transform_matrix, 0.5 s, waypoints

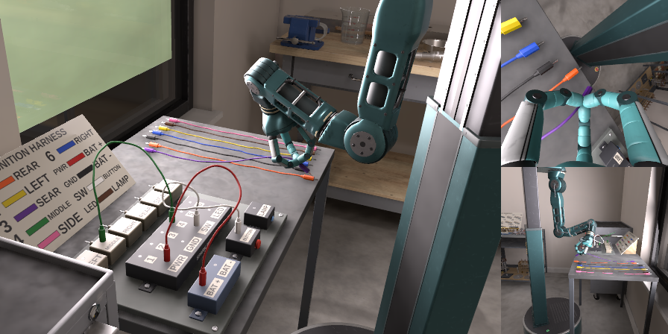R 186 -171 856, -46 24 -85, 0 96 26, 1, tips 0 -10 137, 5 3 136, -9 5 137. Base. Camera 434 888 1397, -11 -88 -46, -99 9 6
matrix: -0.887 0.003 -0.462 0.186 -0.119 0.964 0.236 -0.171 0.446 0.265 -0.855 0.856; gripper: 0.001; thumb: 0.000 -0.010 0.137; index: 0.005 0.003 0.136; middle: -0.009 0.005 0.137
base: 0.000 0.000 0.000

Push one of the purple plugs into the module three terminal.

matrix: -0.898 -0.112 -0.425 0.170 -0.174 0.979 0.110 -0.145 0.403 0.173 -0.899 0.884; gripper: 0.000; thumb: 0.000 -0.001 0.131; index: -0.006 -0.003 0.127; middle: 0.002 -0.002 0.128
